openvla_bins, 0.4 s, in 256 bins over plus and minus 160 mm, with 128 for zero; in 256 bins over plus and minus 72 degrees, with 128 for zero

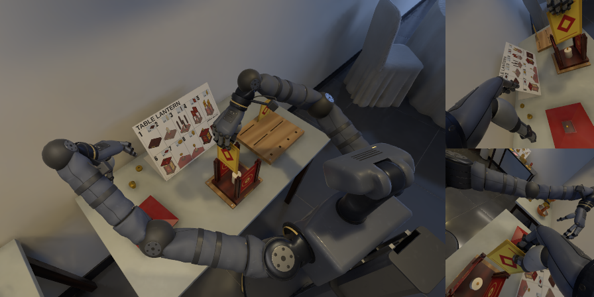R 22 -11 818, -2 63 78, -63 60 -50, 0, tips 16 39 124, 21 54 125, 4 52 125, -13 51 121, -27 51 109. L -324 60 774, 1 61 80, -39 73 -55, 96, tips 15 12 123, 21 -106 124, 4 -106 125, -13 -107 122, -28 -104 102. Base. Camera 1795, 0 -61 -79

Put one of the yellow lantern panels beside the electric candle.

128 132 134 128 128 128 0 128 128 128 128 128 128 128 128 128 128 128 128 128 128 128 128 128 128 128 128 128 255 128 128 128 128 128 128 128 128 128 128 128 128 128 128 128 128 128 128
